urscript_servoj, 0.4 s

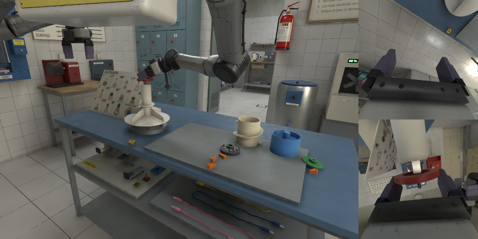R joints 44 10 -64 82 85 -43 132, 495 148 279, 0 89 -45, -100 0 0, 82. L joints 1 64 -4 144 72 -109 52, 289 344 375, 0 0 -100, 0 -100 0, 94. Torso joints 509. Base. Camera -438 -314 404, 90 27 -33, 29 -96 1
servoj([0.7608, 0.1822, -1.1250, 1.4308, 1.4787, -0.7558, 2.2994]) # right
rq_move(31) # right
servoj([0.0154, 1.1214, -0.0694, 2.5096, 1.2554, -1.8995, 0.9057]) # left
rq_move(0) # left
set_torso([0.509])
set_base([0.000, 0.000, 0.0000])

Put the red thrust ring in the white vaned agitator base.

servoj([0.7405, 0.1772, -1.1225, 1.4028, 1.4926, -0.7494, 2.2529]) # right
rq_move(44) # right
